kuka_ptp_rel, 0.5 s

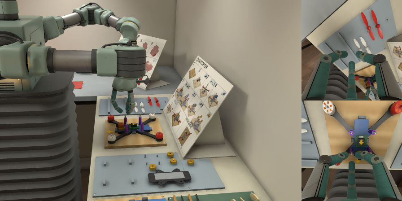R joints 90 10 -96 107 -124 101 5, 409 32 88, 2 1 -100, -48 -88 -2, 21, tips 0 -18 147, 16 9 147, -16 9 146. L joints 105 57 -108 113 -115 98 22, 448 304 130, 0 0 -100, 100 -5 0, 25, tips 0 21 147, 18 -10 147, -18 -10 146. Torso joints 361. Base. Camera 364 -1097 572, 12 92 -37, 99 -12 2

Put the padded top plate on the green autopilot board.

R: PTP_REL {A1 0.15, A2 0.01, A3 0.07, A4 -0.02, A5 0.15, A6 0.06, A7 -0.08}
R: GRIP(24.9)
R: SET_thumb({thumb_x 0.0, thumb_y -3.3, thumb_z 0.9})
R: SET_index({index_x 2.9, index_y 1.8, index_z 1.0})
R: SET_middle({middle_x -3.4, middle_y 1.4, middle_z 1.0})
L: GRIP(25.6)
